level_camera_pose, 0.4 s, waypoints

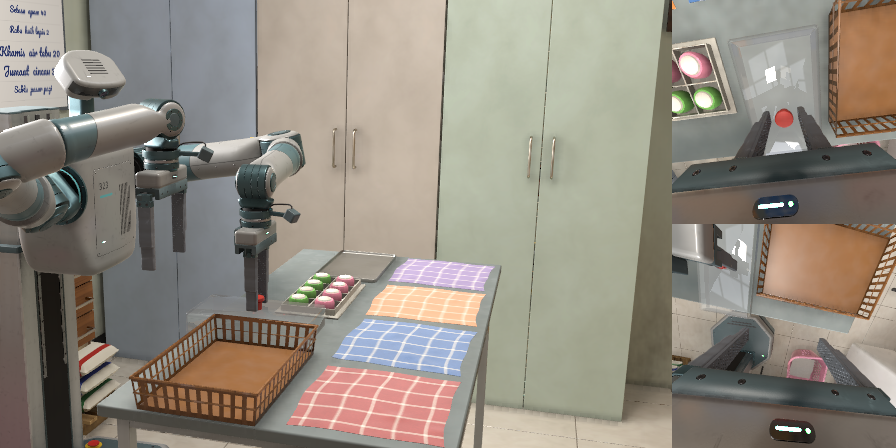R -322 367 1408, 0 100 0, -20 0 -98, 128. L -161 506 1555, 0 100 0, -25 0 -97, 50. Base. Camera 569, 0 21 98, 100 -2 0
R420592602500600500480500402128 L460626639500600500475500403050 B500500500

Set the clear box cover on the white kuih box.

L460626639500600500474500403046
